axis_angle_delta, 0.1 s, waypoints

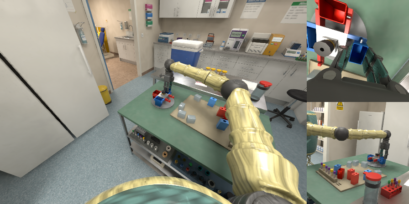R 927 -318 106, -1 -1 -100, 69 -73 0, 39. Base. Head -12 40. Camera 134 -18 635, 75 -15 -64, -20 -98 0

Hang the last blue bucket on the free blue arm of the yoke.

position: 0.0 0.0 -1.5; gripper: 3.2
base: 0.0 0.0 0.0
head: 1.0 -0.1
